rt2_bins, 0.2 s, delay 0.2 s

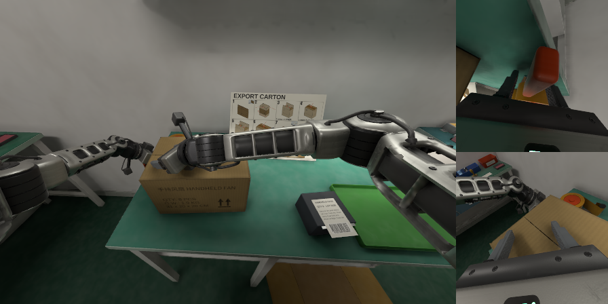R 457 184 209, 47 72 -51, 84 -54 0, 76. L 641 312 21, 49 -43 -75, 66 75 0, 54. Base. Head 0 42. Camera 122 -1 524, 74 0 -67, 0 -100 0

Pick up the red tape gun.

0 128 128 128 128 128 128 78 127 128 128 128 128 128 255 128 128 128 128 128
